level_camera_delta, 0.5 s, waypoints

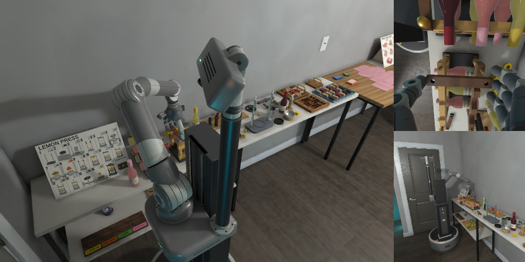R -134 909 1164, 3 100 1, -51 1 86, 132, tips 0 -78 176, 30 71 179, 0 77 177, -30 72 179. Base. Camera 1906, -1 62 79, 100 1 0

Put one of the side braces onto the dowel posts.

R500509500501501499485t500507501i500500500m500492501r500500500 B500500500
